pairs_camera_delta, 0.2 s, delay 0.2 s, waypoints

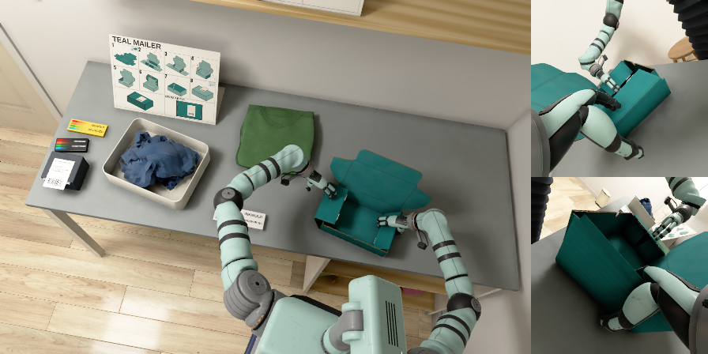R 452 192 1578, -6 42 90, -91 -39 12, 52, tips 13 7 104, 17 72 105, 4 71 105. L 196 56 1554, 14 49 86, -90 -30 32, 74, tips 13 2 104, 18 -82 105, 4 -88 105. Base. Camera 1496, 5 -43 -90

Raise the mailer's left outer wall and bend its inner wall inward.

R: position x=+1 y=+3 z=+6 rotation rx=-0.9 ry=+0.9 rz=-0.5 grip=-1 thumb thumb_x=+1 thumb_y=+1 thumb_z=+0 index index_x=+0 index_y=-2 index_z=+0 middle middle_x=+0 middle_y=+1 middle_z=+1 | L: position x=+7 y=+6 z=+5 rotation rx=+0.7 ry=-1.9 rz=+1.0 grip=-20 thumb thumb_x=+0 thumb_y=+0 thumb_z=+1 index index_x=+0 index_y=+5 index_z=+1 middle middle_x=+0 middle_y=+18 middle_z=+2 | base forward=+0 left=+0 turn_left=+0.0
